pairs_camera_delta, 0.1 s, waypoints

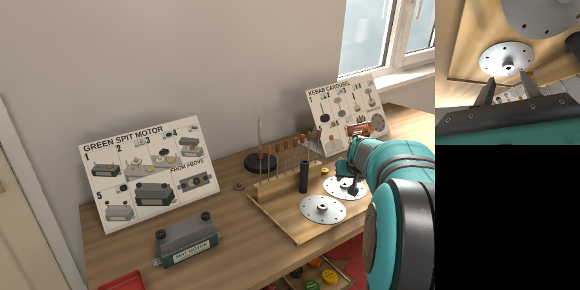R 448 114 968, 20 41 89, -97 -3 24, 53. Base. Camera 651, -8 -89 -46

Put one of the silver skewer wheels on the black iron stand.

position x=-3 y=+2 z=+0 rotation rx=+0.0 ry=+0.4 rz=+0.2 | base forward=+0 left=+1 turn_left=+0.0
